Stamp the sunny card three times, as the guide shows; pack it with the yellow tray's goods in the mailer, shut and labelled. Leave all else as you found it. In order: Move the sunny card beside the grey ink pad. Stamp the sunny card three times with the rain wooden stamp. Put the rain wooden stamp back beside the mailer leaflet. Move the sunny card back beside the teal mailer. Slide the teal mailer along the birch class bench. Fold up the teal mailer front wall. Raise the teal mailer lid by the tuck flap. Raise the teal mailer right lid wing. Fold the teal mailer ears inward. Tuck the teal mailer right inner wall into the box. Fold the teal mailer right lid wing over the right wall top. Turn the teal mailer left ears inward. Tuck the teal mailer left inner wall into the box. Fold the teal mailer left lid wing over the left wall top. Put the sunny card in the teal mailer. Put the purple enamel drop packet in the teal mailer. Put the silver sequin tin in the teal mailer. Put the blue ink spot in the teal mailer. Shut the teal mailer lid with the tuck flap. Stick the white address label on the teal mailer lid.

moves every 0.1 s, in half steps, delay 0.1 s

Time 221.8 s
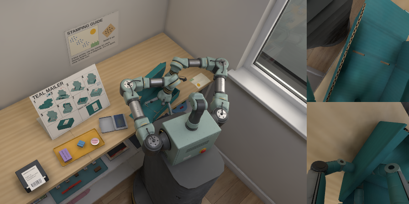C553 R568871560488599499440492421007t500486630i505507627m493507628e645814562 L552873516474595482409470473142t500609627i595444629m408446631e501817506

L502414498498498500500m505504505
L514394503496506498500m493496494
L530400507494516494500m488493490
L551424514492526490500m488493490
L563450518490532488500m492495493
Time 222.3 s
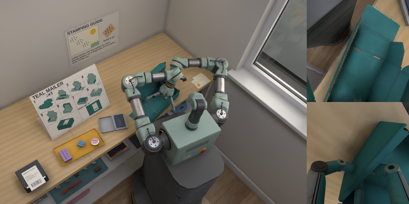C553 R568871560488599499440492421007t500485630i505507628m493507628e645814562 L554857517474595481408470475142t500609627i595444629m412449636e504804504

L571468521490534488500
Ri485486483m514487485 L569476520492534488500
L549484514494524490500
L524492505
hold
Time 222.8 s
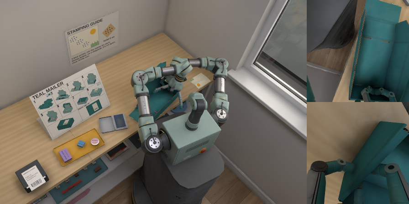C553 R568871560488599499440492421007t500485630i505507628m493507628e645814562 L569849521478595480403477499142t500609627i595444629m405445629e517797506

hold
Rt500516490i486486483m513487486 L502512510
R500508496t500515491i487487485m511488488 L509526522
Rt500514492i489488486m510489489 L509530522
R500510496t500513493i489488487m509489490 L504524510
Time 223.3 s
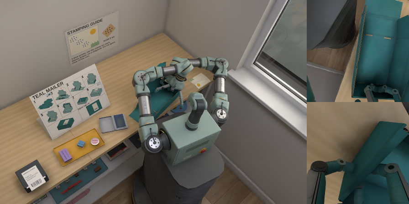C553 R568871560488599499440492421006t500485630i505507628m493507628e645814562 L570850523478595480402478501142t500609627i595444629m405445629e519798507

R500512496i490488488 L498516500500500502500
Rt500512494i491491492m508490491 L496514494498500502500
R500514496 L496514492494500502500
R500516496i492491493m507490492 L496512492494500502500
L496512492492500504500
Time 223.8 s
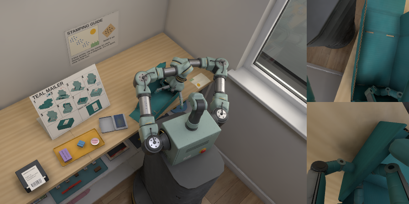C553 R568871560488599500440492421007t500485630i505507627m493507628e645814562 L570855524477595479403477501142t500609627i595444629m404444628e520801508

L496514494492500506500m503501502
L496518492488500506500
L494520492488500506500m505502505
L494524492484500509500m505502504
L494526492482502509500m506502505e518520509
